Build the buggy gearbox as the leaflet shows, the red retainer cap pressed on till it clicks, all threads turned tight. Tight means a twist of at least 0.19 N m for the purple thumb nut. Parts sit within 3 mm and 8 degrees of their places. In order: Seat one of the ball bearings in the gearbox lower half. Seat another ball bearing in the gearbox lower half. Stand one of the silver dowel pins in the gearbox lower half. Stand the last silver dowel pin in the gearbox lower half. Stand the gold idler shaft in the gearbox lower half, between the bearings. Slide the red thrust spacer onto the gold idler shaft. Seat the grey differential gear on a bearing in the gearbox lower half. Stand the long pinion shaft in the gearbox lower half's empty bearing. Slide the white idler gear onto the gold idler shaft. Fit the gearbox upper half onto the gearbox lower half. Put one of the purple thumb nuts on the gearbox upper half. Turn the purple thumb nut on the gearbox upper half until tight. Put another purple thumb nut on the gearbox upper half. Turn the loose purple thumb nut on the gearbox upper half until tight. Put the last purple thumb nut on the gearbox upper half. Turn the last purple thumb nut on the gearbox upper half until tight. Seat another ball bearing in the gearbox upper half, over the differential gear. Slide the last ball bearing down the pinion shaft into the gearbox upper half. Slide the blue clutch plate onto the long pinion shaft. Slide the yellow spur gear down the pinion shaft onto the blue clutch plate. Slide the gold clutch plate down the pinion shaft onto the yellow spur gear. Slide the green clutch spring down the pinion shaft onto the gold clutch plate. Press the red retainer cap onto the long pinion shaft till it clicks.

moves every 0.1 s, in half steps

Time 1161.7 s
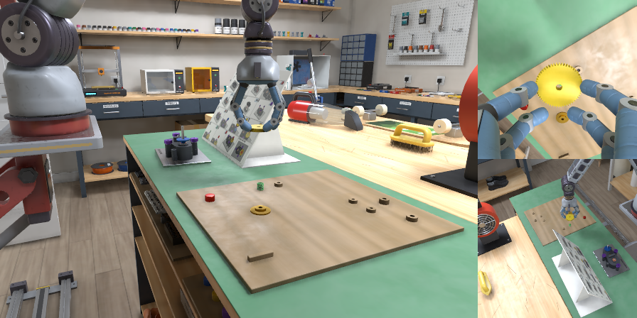C516 R512531447500600496600499493049t518470647i518535646m482520645r482480645e453395449

R401500603
R401500603
R401500601502498502500
R401500601
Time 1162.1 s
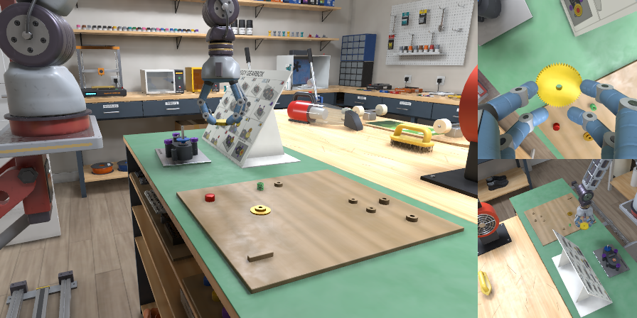C516 R492531468501600496600499494049t518470647i518535646m482520645r482480645e441389459

R401502601
R403506601
R408510597
R419514586502498500500
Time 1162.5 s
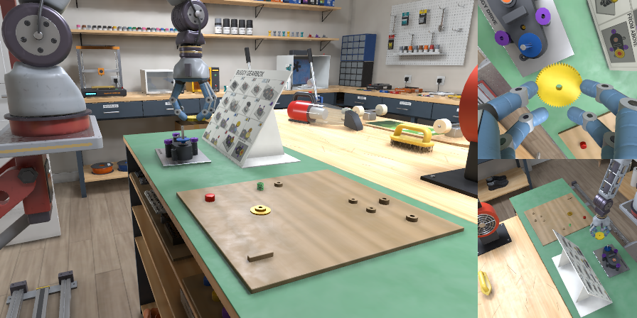C516 R471532490501600496600499494049t518470647i518535646m482520645r482480645e432387469

R441522562
R465526539
R486518519
R495506507
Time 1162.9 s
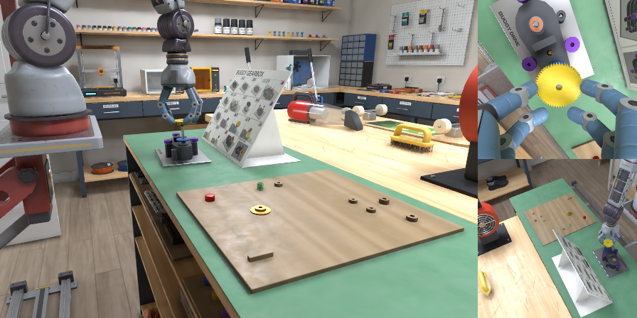C516 R462537499501600497600499495049t518470647i518535646m482520645r482480645e431388476

hold
hold
R502506500
R502512502
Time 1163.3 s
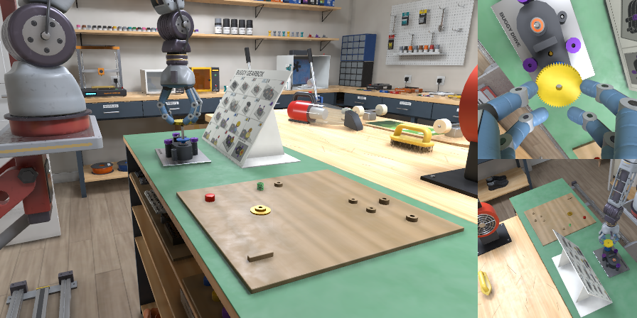C516 R462537499501600497600499495049t518470647i518535646m482520645r482480645e431389476

R502514502
R500510502
R500506500
hold
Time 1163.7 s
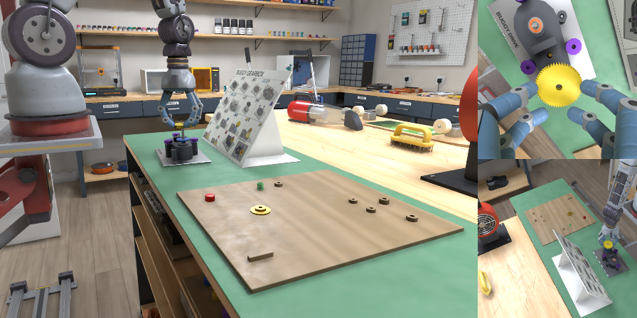C516 R462540499501600497600499495049t518470647i518535646m482520645r482480645e433390478

hold
hold
R500510500
R500520500
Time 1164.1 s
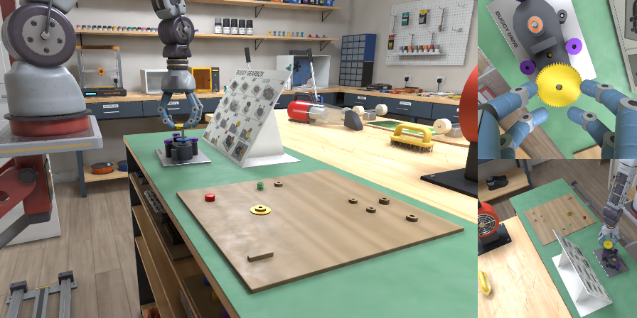C516 R462541499501600497600499495049t518470647i518535646m482520645r482480645e434390478

R500532500
R500536500
R500532500
R500524500
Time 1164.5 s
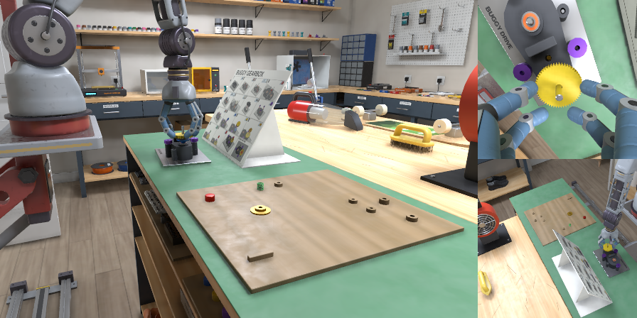C516 R462548499501600497600499495049t518470647i518535646m482520645r482480645e440394483

hold
hold
hold
hold
